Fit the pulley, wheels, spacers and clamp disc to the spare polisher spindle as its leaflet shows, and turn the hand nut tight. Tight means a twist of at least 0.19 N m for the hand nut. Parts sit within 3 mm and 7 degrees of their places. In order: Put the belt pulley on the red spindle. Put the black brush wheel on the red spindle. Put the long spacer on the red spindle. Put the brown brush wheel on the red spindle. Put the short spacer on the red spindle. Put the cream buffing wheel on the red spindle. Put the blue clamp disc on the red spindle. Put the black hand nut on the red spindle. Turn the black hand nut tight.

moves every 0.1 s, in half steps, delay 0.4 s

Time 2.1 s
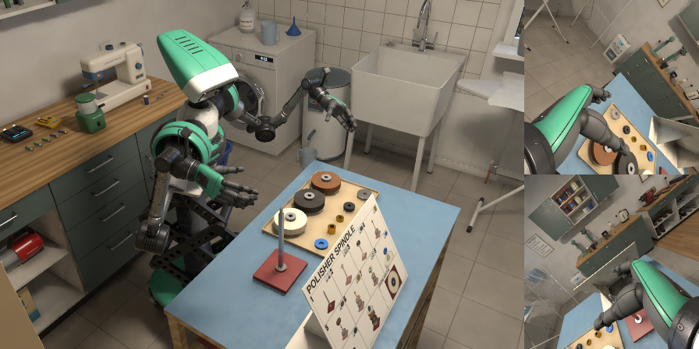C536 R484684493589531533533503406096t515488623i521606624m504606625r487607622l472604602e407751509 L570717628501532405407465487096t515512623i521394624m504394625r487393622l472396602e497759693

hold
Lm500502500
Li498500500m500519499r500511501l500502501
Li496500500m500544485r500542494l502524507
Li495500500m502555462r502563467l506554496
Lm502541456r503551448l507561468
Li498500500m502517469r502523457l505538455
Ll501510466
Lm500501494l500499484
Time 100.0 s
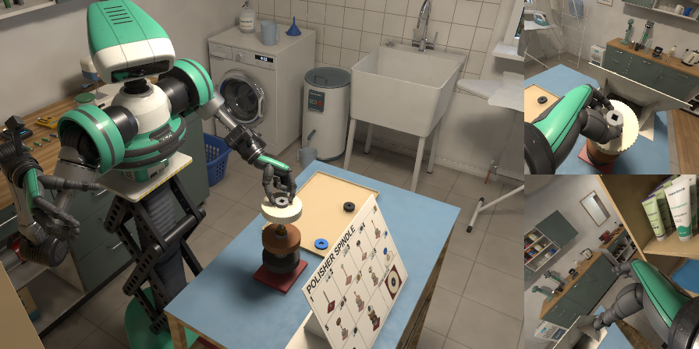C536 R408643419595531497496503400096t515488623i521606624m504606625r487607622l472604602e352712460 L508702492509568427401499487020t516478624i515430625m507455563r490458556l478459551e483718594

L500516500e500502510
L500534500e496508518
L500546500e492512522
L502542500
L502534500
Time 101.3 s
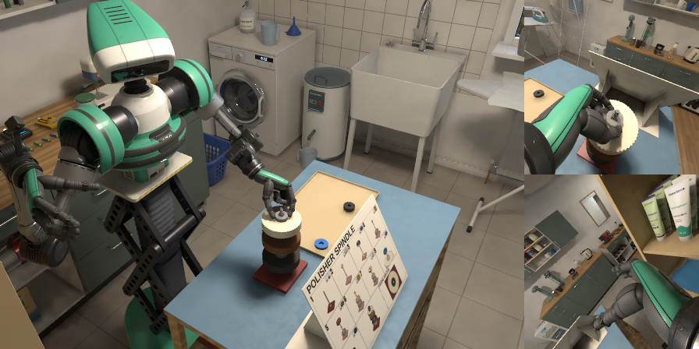C536 R408643419595531497496503400096t515488623i521606624m504606625r487607622l472604602e352712460 L508715492509568427401499487020t516478624i515431625m507455563r490458556l478459551e480722600

L502500500500500500500
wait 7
Lt501488497i501510498
Lt500497500i500503500
Lt500501500i500499500
L500500500t500501500i500499500
Lt500501500i500498500
Lt500502500i500497500
Lt500506500i500493500m500501502r500501502l500501501
Lt500511499i500486500m500501506r500501504l500501503
Lt499508500i500486500m500502507
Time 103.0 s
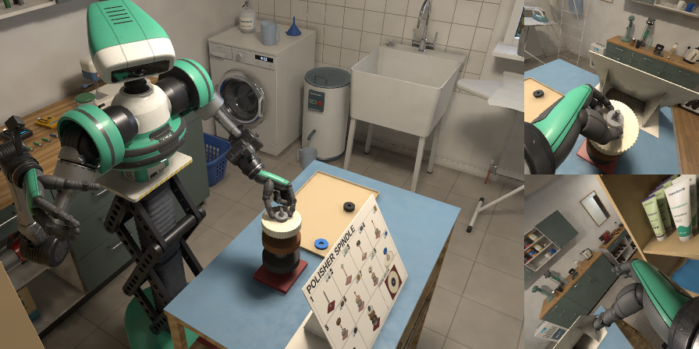C536 R408643419595531497496503400096t515488623i521606624m504606625r487607622l472604602e352712460 L508715492509568427401499487024t516481625i515429625m507455563r490458556l478459551e480722600

Lt499504500i500488500m500501507r500501506l501501505
Lm499500505
Lt500499500r500501505l500500503
L500498504t500496500i500502500m500499502l500501503
L498494520t500490499i500511500m500499500r500500501l501500501
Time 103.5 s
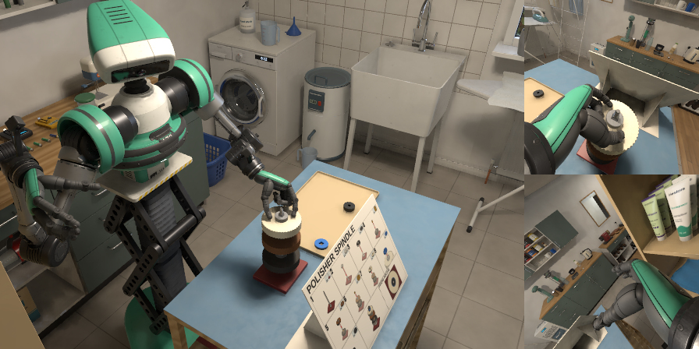C536 R408644419595531497496503400096t515488623i521606624m504606625r487607622l472604602e352712460 L508715492509568427401499487039t515490624i515415625m507457569r490459560l478460554e480722600

L495490544t501484499i501517500m500500497r500500497l501500498
L499492570t501484498i501518499
L504498586502504500500t500508500i500496500m500500502r500500501l500500502
L522522590502506500500t499514501r500500502l500501502e498488610
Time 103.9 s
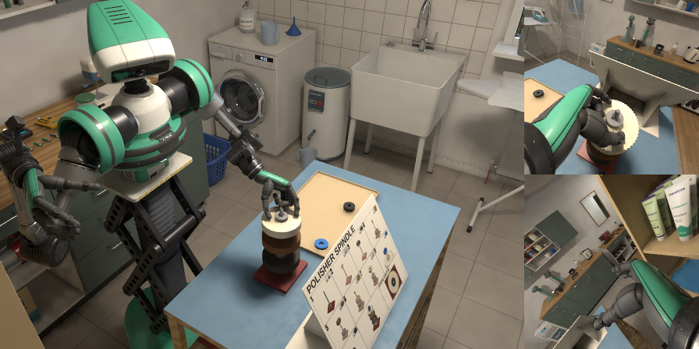C536 R408644419595531497496503400096t515488623i521606624m504606625r487607622l472604602e352712460 L508715492509568427401499487039t515488624i515412625m506457574r490460565l478461559e480722601

L539546585502510500500l500500502
L549564577504512500500r500500501l500500501
L553568569504512500500
L557576555504512500500
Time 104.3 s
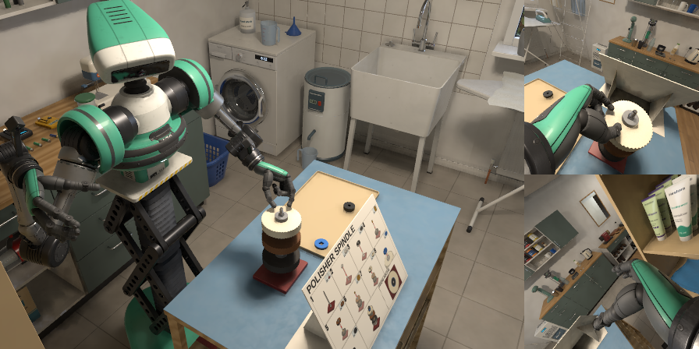C536 R408644419595531497496503400096t515488623i521606624m504606625r487607622l472604602e352712460 L508714504509568427401499488019t516475623i516428625m506457571r490460563l479461557e480723611

L559582541504512500500e493470558
L562588523504510500500e500480528
L564592511504510500500
L566592503502510500500
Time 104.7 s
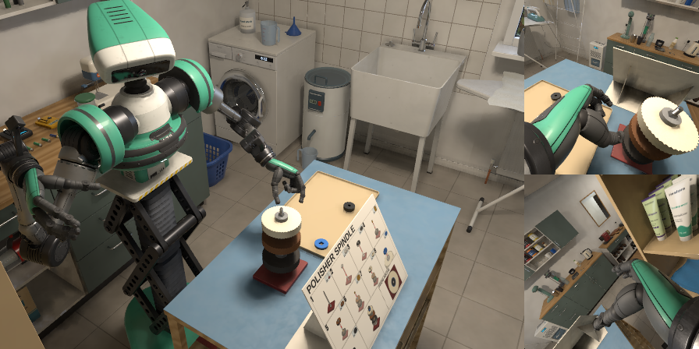C536 R408643419595531497496503400096t515488623i521606624m504606625r487607622l472604602e352712460 L516725520503569428400499495038t515489624i515417625m506456574r490460566l478461559e478718634

L564590501502510500500
L558582499502510498500
L550572497502508498500
L540556499502506498500
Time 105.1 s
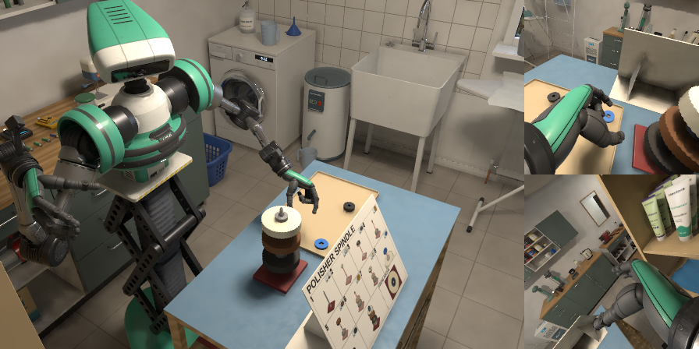C536 R408643419595531497496503400096t515488623i521606624m504606625r487607622l472604602e352712461 L530745526497571430400499504038t515489624i515417625m506456574r490460566l478461559e477714641

L530542499502504500500
L516522498
hold
hold
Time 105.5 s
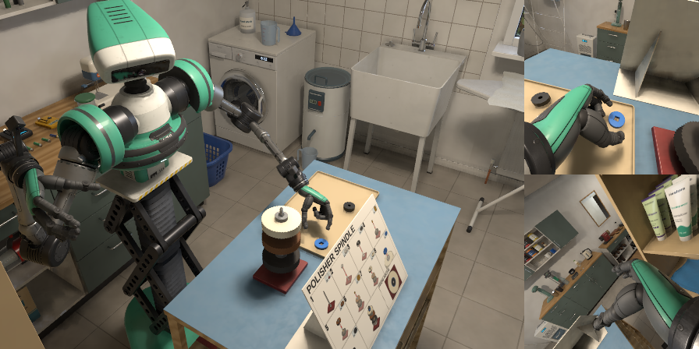C536 R408644419595531497496503400096t515488623i521606624m504606625r487607622l472604602e352712461 L540761526492572431401500511038t515489624i515417625m506456574r490460566l478461559e480715636

hold
hold
L500500498
L500504494
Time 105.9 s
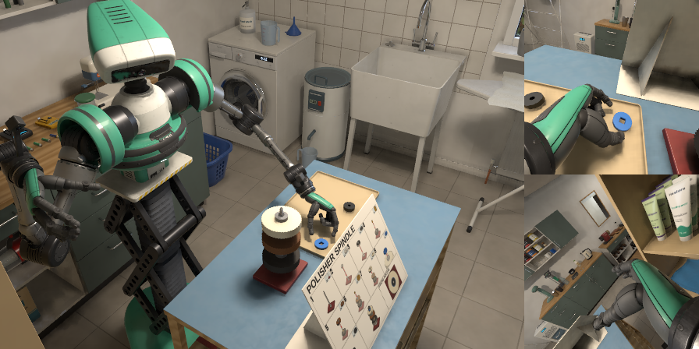C536 R408643419595531497496503400096t515488623i521606624m504606625r487607622l472604602e352712461 L543765526491573432401500512038t515489624i515417625m506456574r490460566l478461559e480715634

L498506492
L498506490
L498506490
L500506490
L500506490
L500506490502500498500
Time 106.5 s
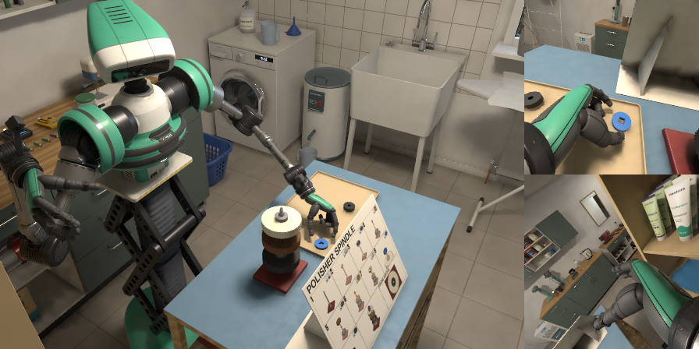C536 R408644419595531497496503400096t515488623i521606624m504606625r487607622l472604602e352712461 L543766525491573432401500512038t515489624i515417625m506456574r490460566l478461559e480716633

L498506490
L498506490
L498508492
L500510492
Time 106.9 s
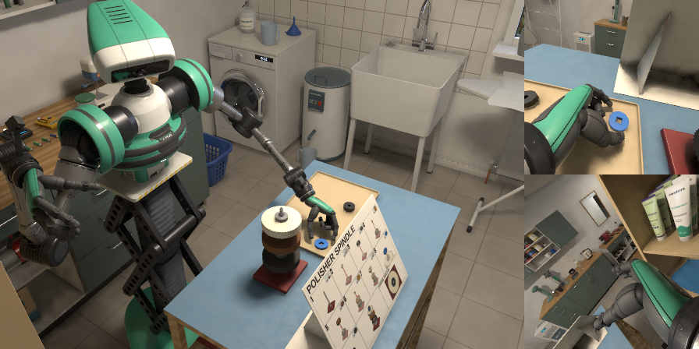C536 R408644419595531497496503400096t515488623i521606624m504606625r487607622l472604602e352712461 L543767523491573432401500512038t515489624i515417625m506456574r490460566l478461559e480717631

L500510496
L500510496
L500512498
L500512498
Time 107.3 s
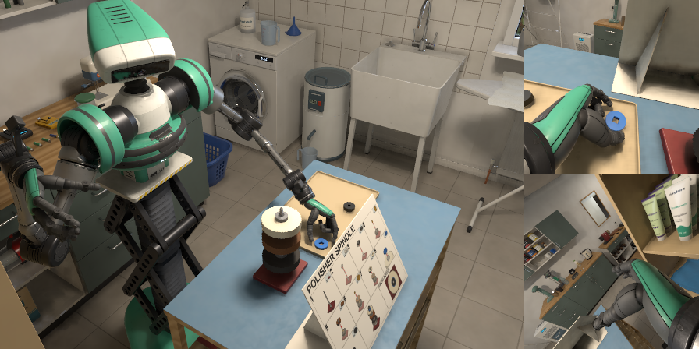C536 R408644419595531497496503400096t515488623i521606624m504606625r487607622l472604602e352712461 L543768521492573433401500512038t515489624i515417625m506456574r490460566l478461559e480719628

L500498500
L498498500
Lt498500500
hold
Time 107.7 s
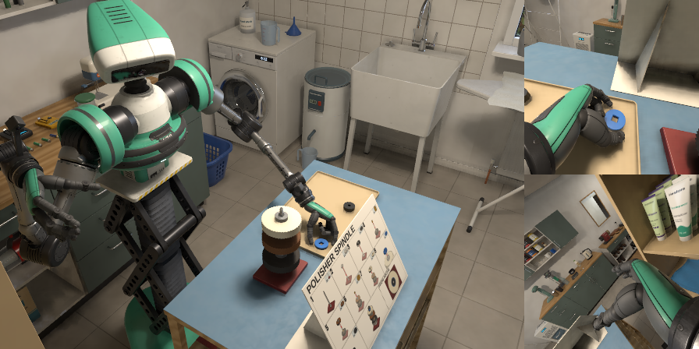C536 R408643419595531497496503400096t515488623i521606624m504606625r487607622l472604602e352712461 L543770520492573432401500512038t516490624i515417625m506456574r490460566l478461559e479719627

hold
hold
Lt500497500i500504500
Lt500495500i500505500
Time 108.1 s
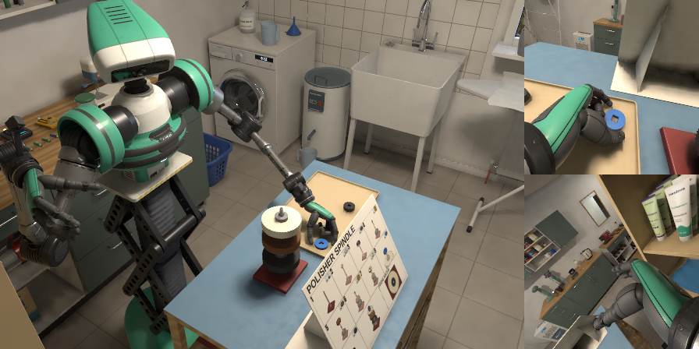C536 R408644419595531497496503400096t515488623i521606624m504606625r487607622l472604602e352712461 L543770520492573433401500512038t515489624i515417625m506456574r490460566l478461559e479719628

Li500505500
Lt499496500i499505500
Lt499496500i500505500
Lt499496500i500505500
Lt499496500i500505500
Li500503500
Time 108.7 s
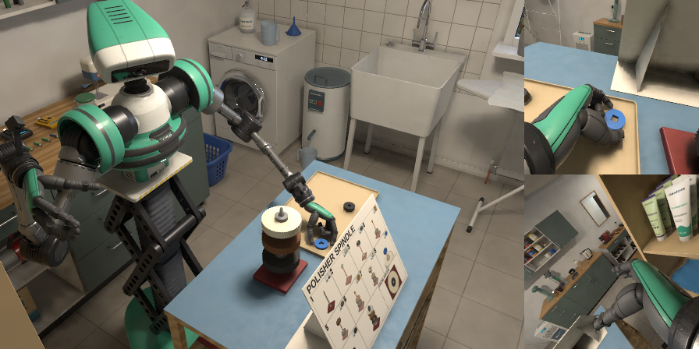C536 R408644419595531497496503400096t515488623i521606624m504606625r487607622l472604602e352712461 L543770520492573433401500512032t516486625i515422625m506456574r490460566l478461559e479719628

Lt500490498i501509498m500500498r500499498l501500498
Lt501484497i502515497m500500497r500500497
L500496500t501482496i502516496m500500497r500500497l501500497
L500480500t501482496i502517496m500500497r500500497
L500458500i502518496m500500497r500500497l501500498
L496432498m500500497r500500497l501499498
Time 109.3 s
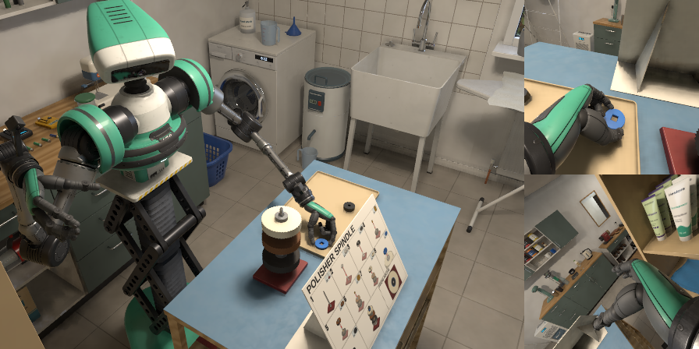C536 R408644419595531497496503400096t515488623i521606624m504606625r487607622l472604602e352712461 L543770520492573433401500512026t516482624i515427625m506456573r490460564l479461558e479719628

L492412494500498500500m500500497r500500497l500500498
L480398486500494500500m500500497l500500498
L472392480500492500500m500500497r500499497l500500498e514488498
L466392473500490500500e516490488
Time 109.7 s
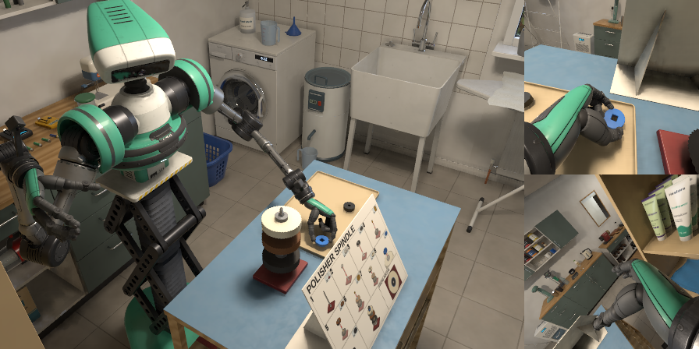C536 R408644419595531497496503400096t515488623i521606624m504606625r487607622l472604602e352712461 L543763520492573433401500512026t516482624i515427625m506456569r490460561l479461555e480718629

L467390471500488500500m500500497l500499498e518492478
L463390469500488502500
L461390469500488500500m500499498r500499499l500499499
L455396465500490500500
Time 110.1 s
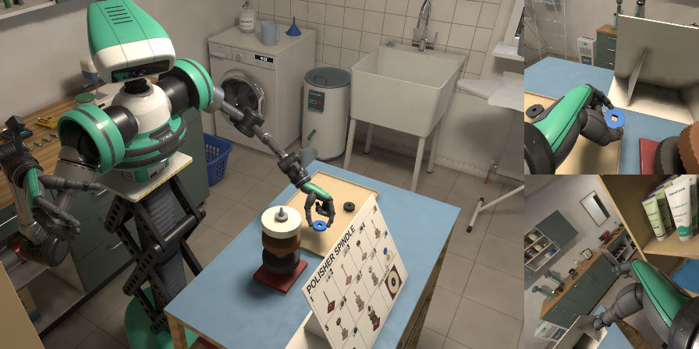C536 R408644419595531497496503400096t515488623i521606624m504606625r487607622l472604602e352712461 L538742516496573432400501506026t516482624i515427625m506456565r490459558l479460553e483715630

L453402461500490500500
L451412459500490502500r499499499l500499500e523490428
L455424461500490500500
L463442469500492500500
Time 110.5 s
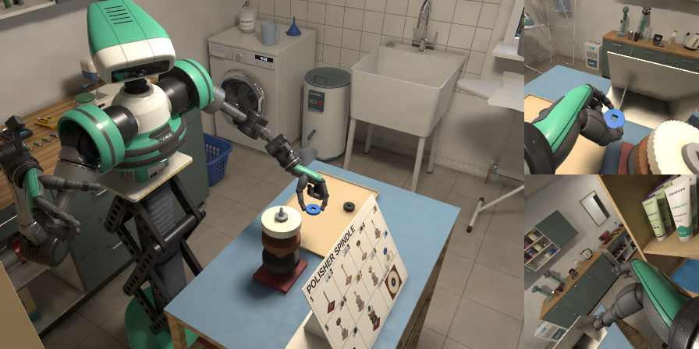C536 R408643419595531497496503400096t515488623i521606624m504606625r487607622l472604602e352712460 L532723511501573432400500499026t516482624i515427625m506455563r490459557l478459551e485715624

L472458478
L486478488
L494492496
hold
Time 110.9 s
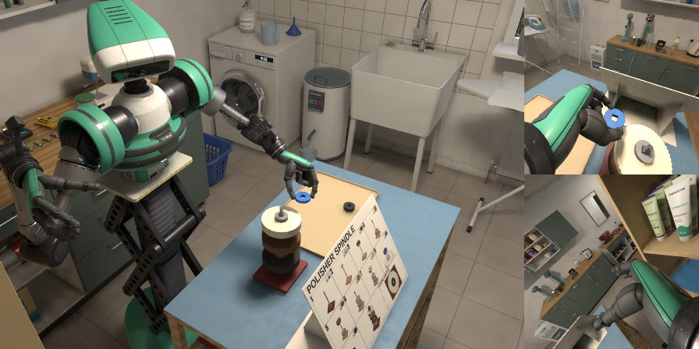C536 R408644419595531497496503400096t515488623i521606624m504606625r487607622l472604602e352712460 L522705503506573432400500491026t516482624i515427625m506455563r490458556l478458551e490713608

hold
L498500498
L478500484498498500500
L459502467496498500500
L451502461494498500500
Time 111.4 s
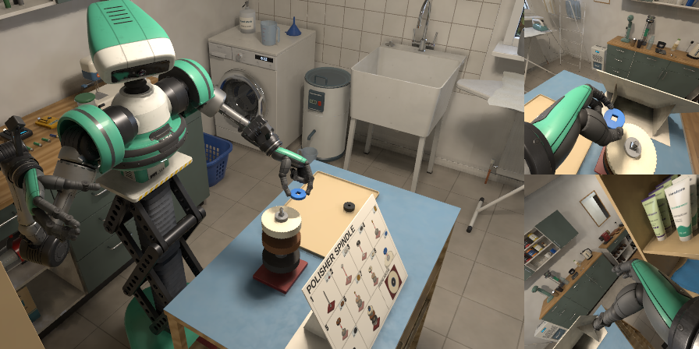C536 R408643419595531497496503400096t515488623i521606624m504606625r487607622l472604602e352712460 L520702502506573432400500491026t516482624i515427625m506455563r490458556l478458551e490712605

L457500465496498500500
L466500473496498500500
L474502480e496500482
L484510488
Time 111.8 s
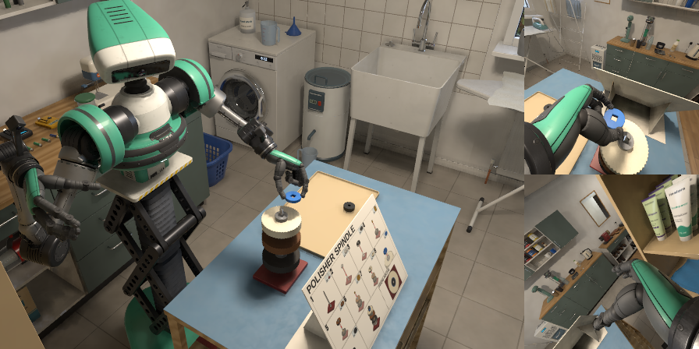C536 R408643419595531497496503400096t515488623i521606624m504606625r487607622l472604602e352712460 L515703498507572431401500490026t516482624i515427625m506455563r490458556l478458551e489713602

L494514494
hold
L500504500
hold
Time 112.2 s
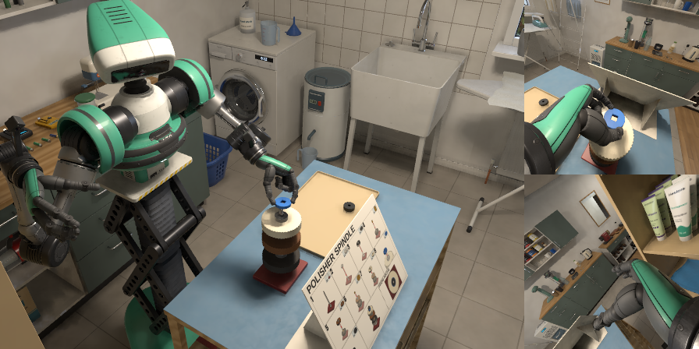C536 R408643419595531497496503400096t515488623i521606624m504606625r487607622l472604602e352712460 L508703492508570429401500489026t516482624i515427625m506455563r490458556l478458551e487714596

hold
L500502502498500500500
L500506502
L500510502498500502500
L498510502
L500510500
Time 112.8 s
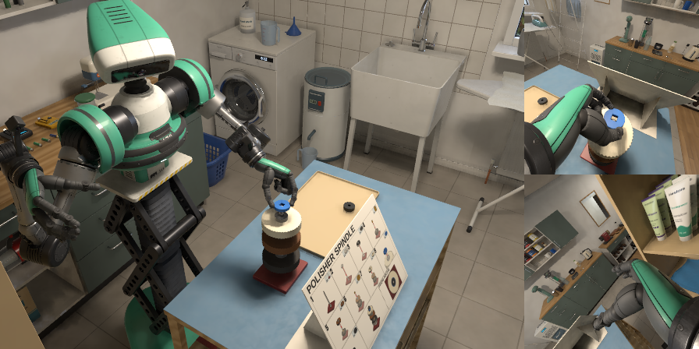C536 R408644419595531497496503400096t515488623i521606624m504606625r487607622l472604602e352712461 L508705492508570429401500489026t516482624i515427625m506455563r490458556l478458551e487715596

L500510500
L500510500
L500510500
L500510500
